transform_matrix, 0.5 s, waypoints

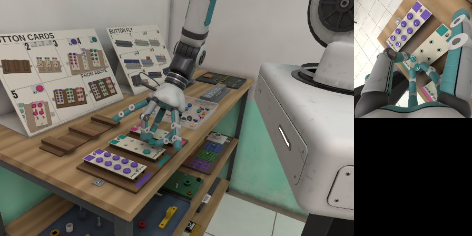R 390 -180 61, 29 50 -82, -41 -71 -57, 34, tips 0 -23 145, 104 -34 136, 16 20 146, -16 21 146, -108 -35 134. Base. Camera 264 410 393, 9 -91 -41, -99 -13 8
matrix: 0.865 -0.409 0.291 0.390 -0.502 -0.709 0.495 -0.180 0.004 -0.575 -0.818 0.061; gripper: 0.034; thumb: 0.000 -0.023 0.145; index: 0.104 -0.034 0.136; middle: 0.016 0.020 0.146; ring: -0.016 0.021 0.146; little: -0.108 -0.035 0.134
base: 0.000 0.000 0.000

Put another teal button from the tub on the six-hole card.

matrix: 0.865 -0.409 0.291 0.390 -0.502 -0.709 0.495 -0.181 0.004 -0.575 -0.818 0.049; gripper: 0.032; thumb: 0.000 -0.023 0.146; index: 0.104 -0.034 0.137; middle: 0.014 0.019 0.146; ring: -0.014 0.020 0.146; little: -0.108 -0.035 0.133
